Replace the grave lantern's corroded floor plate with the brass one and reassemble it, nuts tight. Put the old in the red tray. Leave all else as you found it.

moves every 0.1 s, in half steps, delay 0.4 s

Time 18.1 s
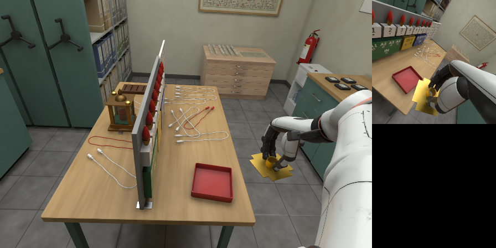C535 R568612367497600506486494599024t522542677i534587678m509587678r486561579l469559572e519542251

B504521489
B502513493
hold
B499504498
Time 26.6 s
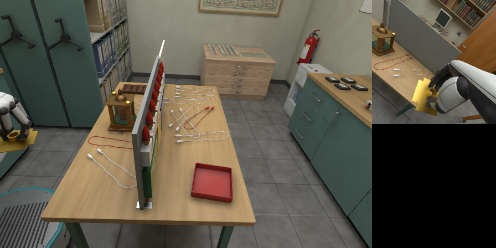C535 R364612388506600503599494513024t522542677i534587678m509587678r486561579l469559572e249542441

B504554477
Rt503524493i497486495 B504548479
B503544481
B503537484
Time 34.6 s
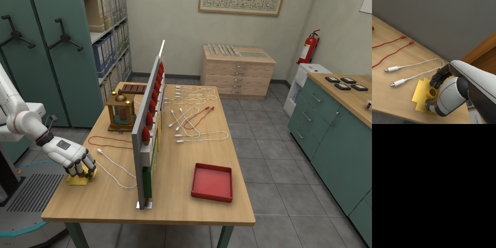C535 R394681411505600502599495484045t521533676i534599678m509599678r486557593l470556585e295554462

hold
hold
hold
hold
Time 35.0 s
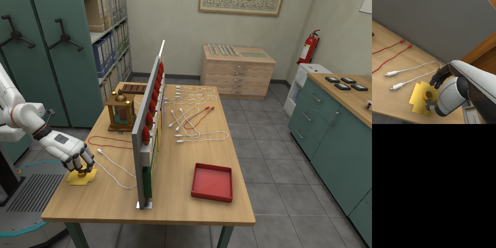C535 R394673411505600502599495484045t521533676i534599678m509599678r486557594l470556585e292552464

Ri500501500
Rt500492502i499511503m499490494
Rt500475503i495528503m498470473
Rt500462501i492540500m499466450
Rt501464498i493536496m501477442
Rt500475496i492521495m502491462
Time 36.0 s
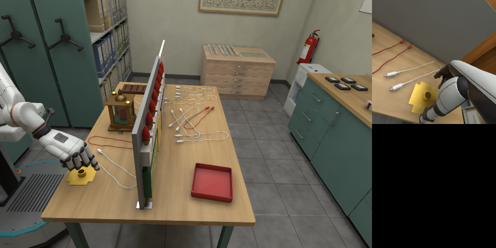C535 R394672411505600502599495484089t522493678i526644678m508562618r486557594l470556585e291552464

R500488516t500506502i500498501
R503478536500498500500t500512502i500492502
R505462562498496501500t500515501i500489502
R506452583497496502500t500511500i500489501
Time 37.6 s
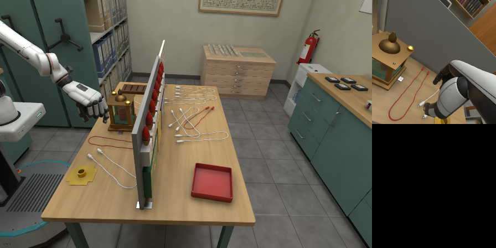C535 R399643462503600496600496491041t522523677i522610678m509562606r486557594l470556585e272542488

R511444594498494501500i500496499
R510448593t501510498i501490498m500500497r500500497l501500498
R510452593499496503500t500501500i499498500m500500499r499500500l501500500
R509458595499496503500t500507499i500493499m500500498r500500498l500500498
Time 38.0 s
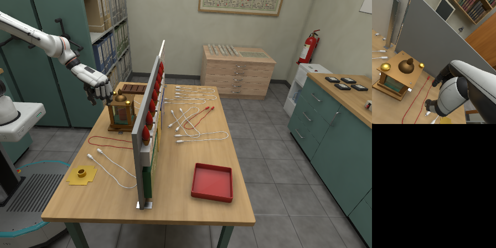C535 R401631482503600494600497493028t521532677i522600678m509562606r486557594l470556585e267541491

R510468597498494501500t499497501i499505501m500500502r500500502l500500501
R509476591r500500501
R506484571500496500500
R503490547
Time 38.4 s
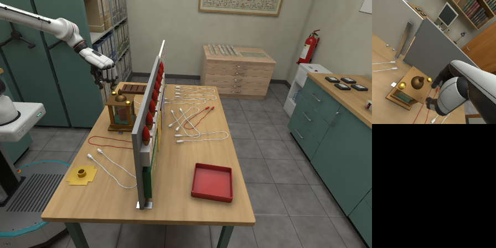C535 R404620503502600492600498496020t522537676i522594678m509562604r486557593l470556584e267541493

R500496523
hold
hold
hold
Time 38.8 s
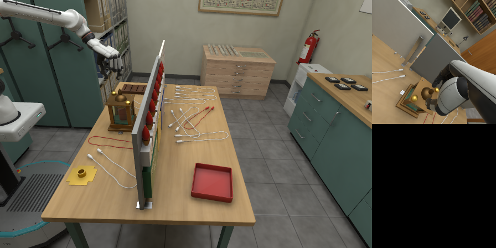C535 R406616521502600490600498499023t521535677i522598678m509562606r486557594l470556585e272541495

hold
hold
R498498497
hold
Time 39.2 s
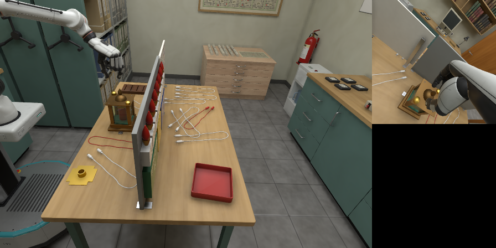C535 R406616523502600491600498500023t521535677i522598678m509562606r486557594l470556585e272542496

R498498497
hold
hold
R492502502
R486508504
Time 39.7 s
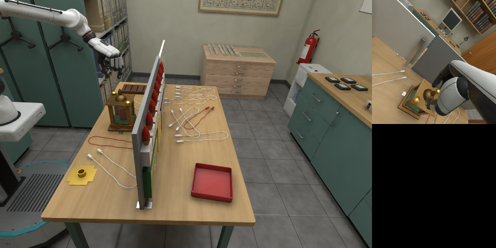C535 R406615522502600491600498500023t521535677i522598678m509562606r486557594l470556585e272542496

R486524504
R488544503
R493558500
R496560498
R498546497
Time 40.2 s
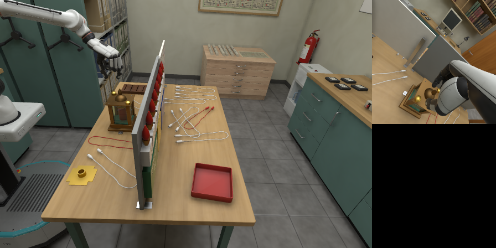C535 R404617523502600491600498500023t521535677i522598678m509562606r486557594l470556585e271541496

R497528499
R497510499
R497502499500500500500
hold
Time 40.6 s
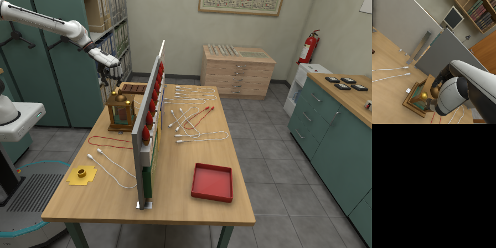C535 R403630523501600491600499500023t521535677i522598678m509562606r486557594l470556585e272542496

hold
R499500498
R499502498
R499506498
R497506499
R497506499
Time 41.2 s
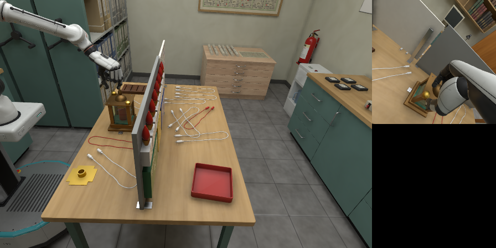C535 R403632523502600491600498500023t521535677i522598678m509562606r486557594l470556585e273542496

R497506499
R499508498
R500508500
R499508498
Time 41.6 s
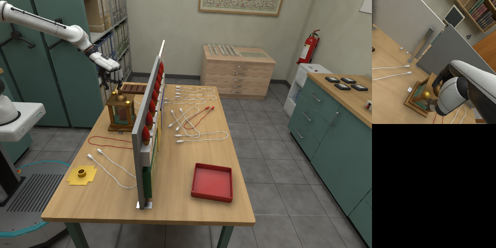C535 R403633523501600491600498500023t521535677i522598678m509562606r486557594l470556585e273542496

R497510499
R497510499
R497510499
R499508498
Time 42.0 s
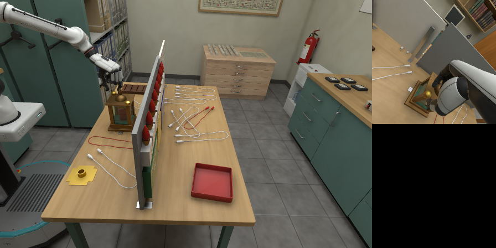C535 R403635524502600491600498499023t521535677i522598678m509562606r486557594l470556585e274542497

R499508498
R498508497
R498508497
R499508498
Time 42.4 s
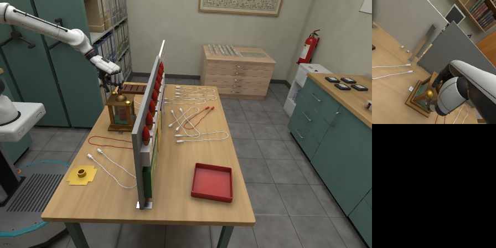C535 R403638524501600491600499499023t521535677i522598678m509562606r486557594l470556585e275542497

R497498499
hold
Ri499501500
hold
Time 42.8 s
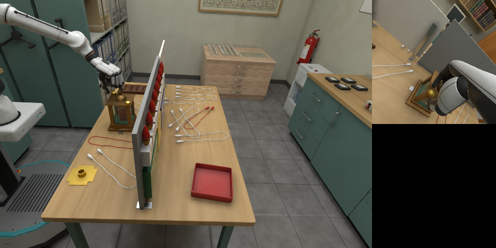C535 R403640524502600491600498500023t521535677i522597678m509562606r486557594l470556585e275542497

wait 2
R501498497
R501496497
R501496497
R501496497
hold
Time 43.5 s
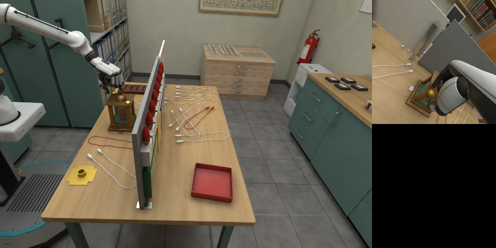C535 R403640524502600491600498500024t521535677i521598678m509562606r486557594l470556585e275542497

hold
R498498497
hold
R499498498t500503500i500497500
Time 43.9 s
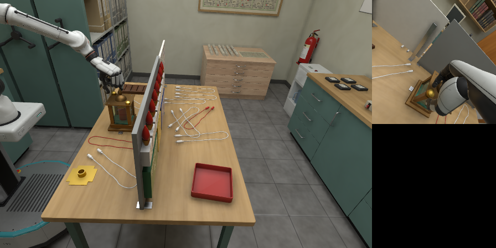C535 R404639523502600491600498500024t521535677i521598678m509562606r486557594l470556585e276542497

Rt500505500i500495500
Rt500505500i500494500
Rt500505500i500494500
Rt500504500i500494500
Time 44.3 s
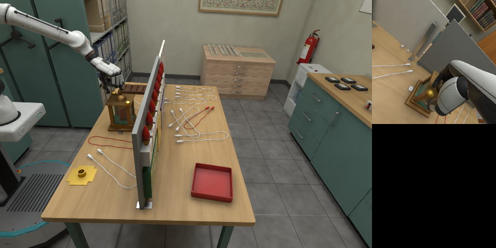C535 R404639523502600491600498499024t521535677i521598678m509562606r486557594l470556585e276542497

Rt500504500i500494500
Rt500504500i500494500
Rt500499500i501494500
Rt500505498i501494498m500500499r500500499l500500499
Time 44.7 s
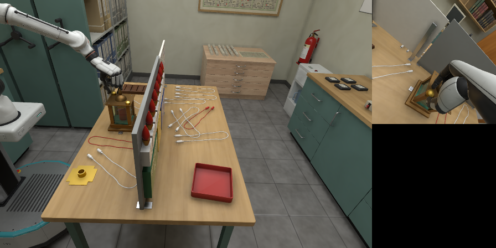C535 R404639523502600491600498500014t521541677i522592678m509562605r486557594l470556585e276542497

Rt501511497i502489496m500500496r500500496l501500496
Rt501517496i502485495m500499495
Rm500500495r500500496l501501496
Rm500500495r500500496l501501496
Ri502485495m500500496r500501496
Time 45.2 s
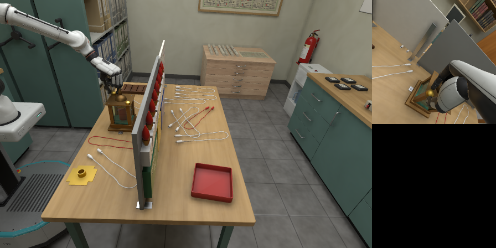C535 R404639523502600491600498500011t521542677i522587679m509562605r486557593l470556585e276542497

Rm500500496r500501496l500501497
Rm500500496r500501496l500501497
hold
Rt502515496m500500496r500501496l500501497
